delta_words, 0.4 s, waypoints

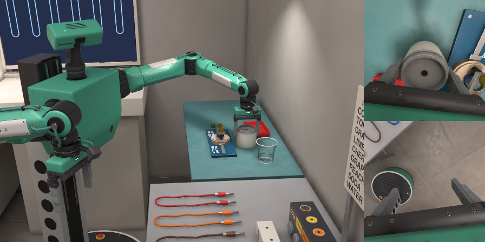R -286 557 877, 0 100 0, -38 0 -92, 110. L 273 753 1670, 0 100 0, -100 0 -2, 86. Base. Camera 812, -1 38 92, 100 2 0

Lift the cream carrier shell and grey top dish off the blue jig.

R right 0 tipaway 0 L down 3 away 1 open 16 B500500500
